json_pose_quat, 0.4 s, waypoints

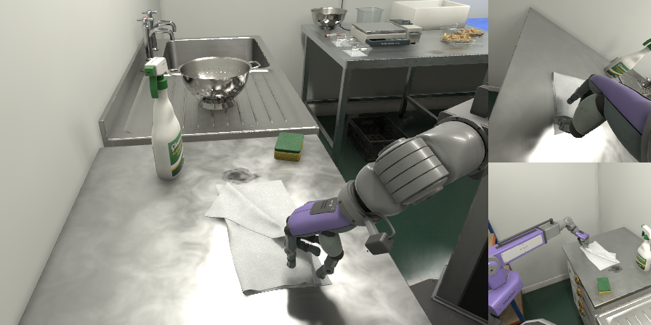R 640 -297 930, 0 0 -100, 24 -97 0, 16, tips 15 24 122, 15 72 123, 7 37 87, -9 32 78, -18 32 71. Camera 1021 -112 1379, -66 -54 -52, -63 78 -1
{"arm": {"position": [0.640, -0.297, 0.930], "rotation": [0.001, -0.993, -0.121, 0.001], "gripper": 0.016, "thumb": [0.015, 0.024, 0.122], "index": [0.015, 0.072, 0.123], "middle": [0.007, 0.037, 0.087], "ring": [-0.009, 0.032, 0.078], "little": [-0.018, 0.032, 0.071]}}

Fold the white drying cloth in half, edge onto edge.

{"arm": {"position": [0.639, -0.305, 0.966], "rotation": [-0.002, -0.981, -0.193, 0.003], "gripper": 0.011, "thumb": [0.014, 0.027, 0.122], "index": [0.015, 0.066, 0.123], "ring": [-0.009, 0.031, 0.078]}}
